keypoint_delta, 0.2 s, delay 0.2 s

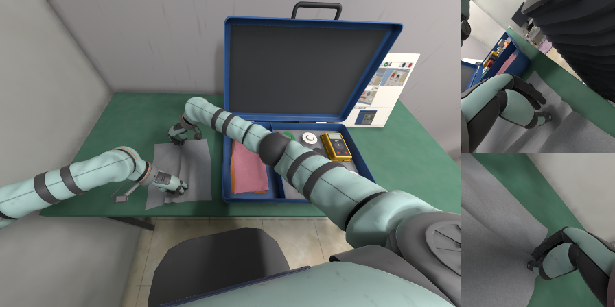R -194 533 385, -1 100 0, -100 -1 -2, 0, tips 13 34 103, 17 47 104, 4 47 104. L -168 524 171, 1 100 0, -100 1 1, 14, tips 13 -26 105, 18 -53 106, 4 -53 105. Base. Head -12 49. Camera 1324, 3 85 53, 100 -3 0

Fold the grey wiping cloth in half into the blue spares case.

R499501500502500500502500500t501511496i500493497m500497499 L499500501495500500504500499t500501500i500499500m500499500 B500500500
